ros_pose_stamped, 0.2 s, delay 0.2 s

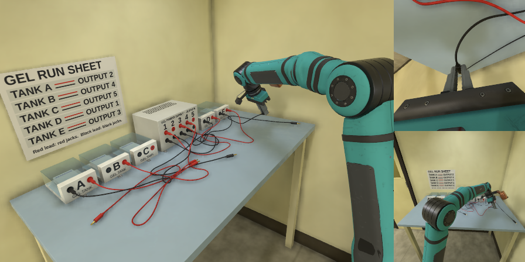R 520 -605 107, -29 -41 -87, 82 -57 -1, 11. Camera 258 506 505, 46 -80 -40, -88 -47 -7
pose: {position: {x: 0.5199, y: -0.6051, z: 0.1072}, orientation: {x: 0.856, y: 0.447, z: -0.232, w: 0.116}}
gripper: {position: 0.0105}

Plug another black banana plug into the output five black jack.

pose: {position: {x: 0.5919, y: -0.5434, z: 0.1226}, orientation: {x: 0.665, y: 0.701, z: -0.177, w: 0.186}}
gripper: {position: 0.0000}
